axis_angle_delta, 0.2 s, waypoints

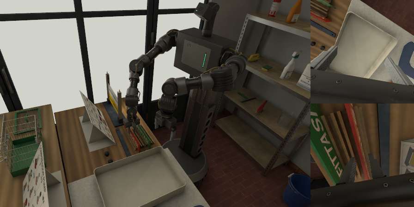R 549 -144 94, 0 0 -100, 97 -25 0, 29. L 597 209 381, 0 0 -100, 0 100 0, 110. Base. Camera 1231 735 1165, -58 -56 -59, -73 68 7

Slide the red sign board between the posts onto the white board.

right position: 0.0 0.0 -1.8; rotation: 0.03 -1.00 -0.06 0.2
left position: 0.0 0.0 0.0
base: 0.0 0.0 0.0
